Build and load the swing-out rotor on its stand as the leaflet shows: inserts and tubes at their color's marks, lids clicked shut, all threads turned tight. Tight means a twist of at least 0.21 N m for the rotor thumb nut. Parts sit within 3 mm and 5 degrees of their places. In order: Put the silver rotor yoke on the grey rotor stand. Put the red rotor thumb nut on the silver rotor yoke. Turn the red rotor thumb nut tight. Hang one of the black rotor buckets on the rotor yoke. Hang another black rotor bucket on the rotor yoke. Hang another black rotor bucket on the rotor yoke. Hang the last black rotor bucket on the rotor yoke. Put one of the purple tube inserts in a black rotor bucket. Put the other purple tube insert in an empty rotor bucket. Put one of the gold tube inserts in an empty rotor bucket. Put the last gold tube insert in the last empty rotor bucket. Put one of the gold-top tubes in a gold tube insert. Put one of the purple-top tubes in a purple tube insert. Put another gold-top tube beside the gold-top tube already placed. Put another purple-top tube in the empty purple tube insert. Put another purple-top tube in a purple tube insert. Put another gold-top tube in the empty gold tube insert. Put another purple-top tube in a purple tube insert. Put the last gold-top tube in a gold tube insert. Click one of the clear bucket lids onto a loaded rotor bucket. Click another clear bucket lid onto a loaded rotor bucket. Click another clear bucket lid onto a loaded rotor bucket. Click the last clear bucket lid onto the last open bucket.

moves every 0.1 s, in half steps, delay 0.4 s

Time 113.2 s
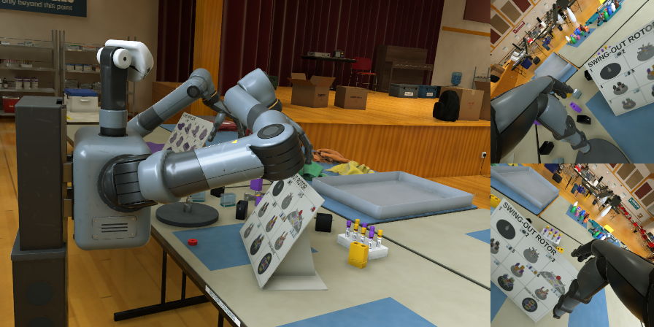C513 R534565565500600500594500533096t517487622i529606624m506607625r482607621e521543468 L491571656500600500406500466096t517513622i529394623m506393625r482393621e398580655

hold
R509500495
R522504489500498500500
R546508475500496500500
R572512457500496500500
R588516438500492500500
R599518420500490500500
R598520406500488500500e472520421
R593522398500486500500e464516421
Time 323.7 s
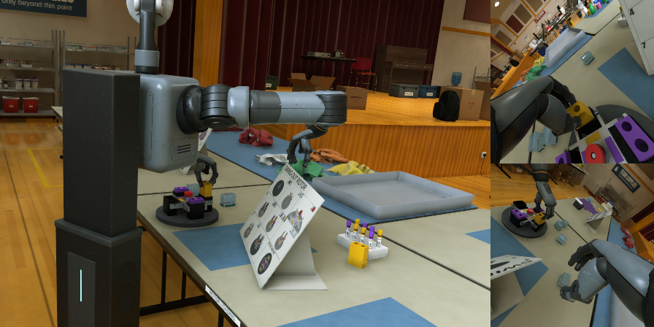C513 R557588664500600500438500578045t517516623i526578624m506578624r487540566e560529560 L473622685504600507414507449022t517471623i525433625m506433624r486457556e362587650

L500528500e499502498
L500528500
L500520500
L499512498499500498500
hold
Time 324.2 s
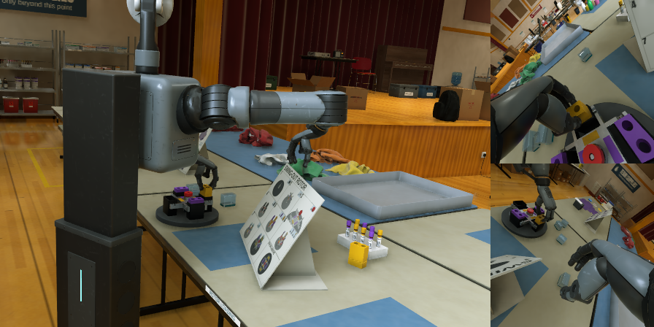C513 R557588664500600500438500578045t517516623i526578624m506578624r487540566e560529560 L473627685501600502414502449022t517471623i525433625m506433624r486457556e364587651

hold
R505504490t500497500i500503500m500503500 Lt504470488i499518494m500515494
R514512477t500492500i501508500m500508500 Lt501489497i500506498m500505498
R530522456500498500500 Lt500501500i500499500m500499500
R542532438 Lt500501500
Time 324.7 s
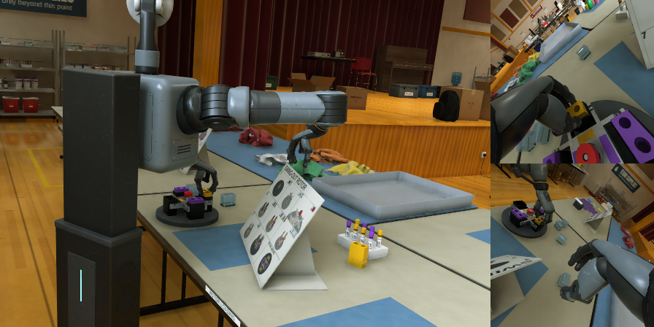C513 R557588664500600500438500578045t517516623i526578624m506578624r487540566e560529560 L473630685502600502414503449022t517471623i525433625m506433624r486457556e364588651

R554540419500496500500 L500498500t500501500i500498500m500498500
R563546406500494500500 L500496500t500501500i500498500m500498500
R566550400500494500500e496494451 L500484500t500506500i501495500m500494500r500501502
R565550403500494500500 L498470501t500508500i501494500m500493500r500501505
R565548403500494500500 L492460510t500506500i500496500m500495500r500501505
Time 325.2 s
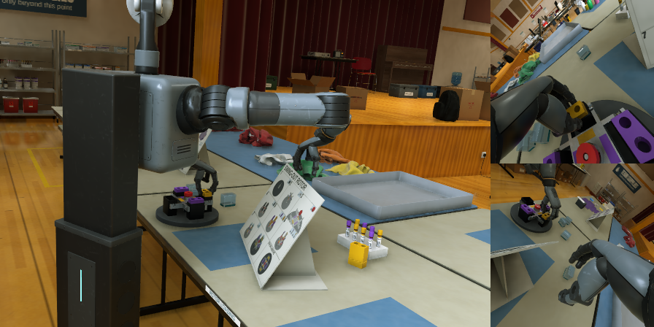C513 R565594653500600500437500578060t517509623i527585624m506585624r487540566e560530553 L473630686502600502414503449026t517474624i525431625m506431624r486457556e364588651

R564550401498494501500 L479454524i500499500m500499500r500501505
R565550403498494501500 L458450551m500501500r500501505
R563550404498494501500 L437450573499500503500r500501504
R558548409499496498500 L424452587m500501500r500501503
R554544419499496498500 L419456595498498501500
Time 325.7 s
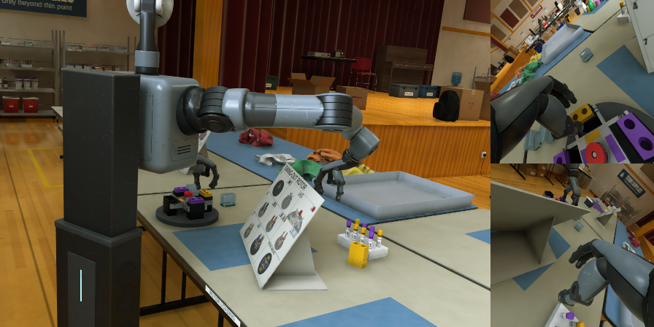C513 R583607626500600501432499574061t517508623i527586624m506585624r487540566e559530540 L472623687502600502414503449040t517481624i526425625m506424624r487458561e363587652

R545538431 L416462597t500499500
R534532447 L416466597498500501500
R523522465e502512508 L418470596
R514512480500498500500e501504506 L424476590
R505506492e500502504 L435486574
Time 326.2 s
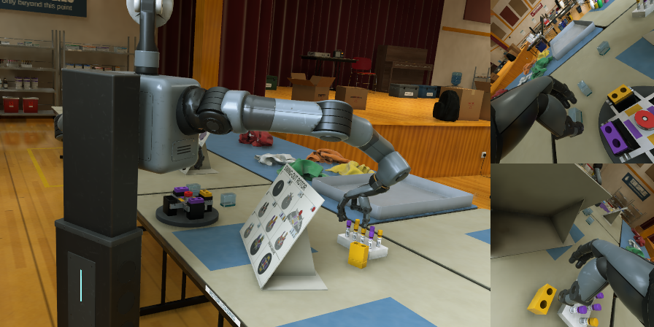C513 R600621600500600501429499570061t517508623i527586624m506585624r487540566e558536536 L451609711501600501415501448040t517482624i526425625m506425624r487460566e350570657

L449494559
L465498539
L478502522499500503500
L490500511
hold
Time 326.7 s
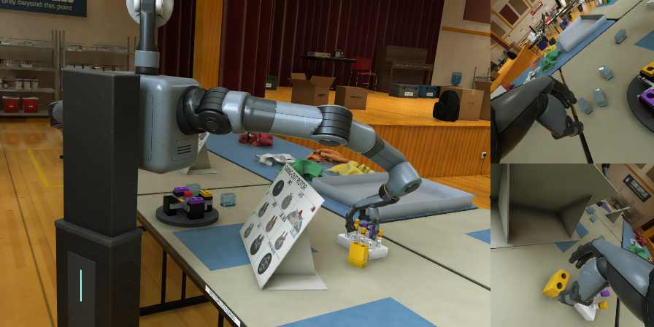C513 R603625595500600501428499570061t517508623i527586624m506585624r487540566e559537537 L433604732501600501415501448039t517481624i526425625m506425624r487460566e347562659

hold
hold
R498512501
R498528501
R498542501
R498546501
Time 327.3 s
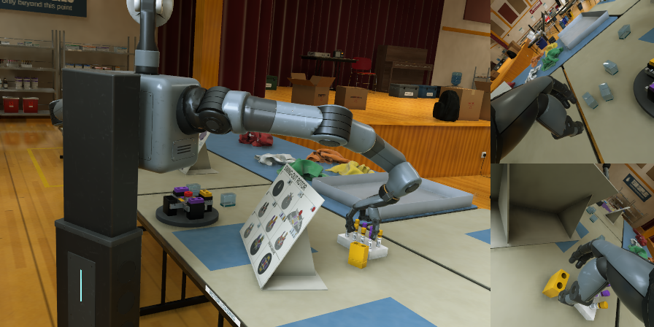C513 R603625595500600501428499570061t517508623i527586624m506585624r487540566e559537537 L429604737499600500414500448039t517481624i526425625m506425624r487460566e347561660

R498536501
R500522500
R500510500
hold
hold
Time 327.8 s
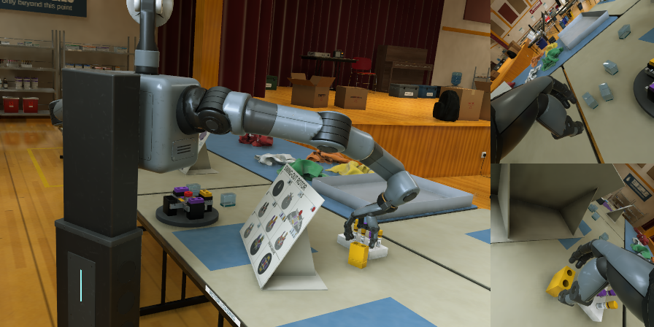C513 R603633595500600501428499570061t517508623i527586624m506585624r487540566e559542540 L429604737499600500415500448039t517481624i526425625m506425624r487460566e347561660

Rt500504500i500497500m500497500
Rt500510500i499491500m500492500
Rt500513500i499487500m500488500
Rt500504500i500498500m500499500
Rt501516497i500494499m500495498r500500498
Rt503533492i499487498m500488496r500500497
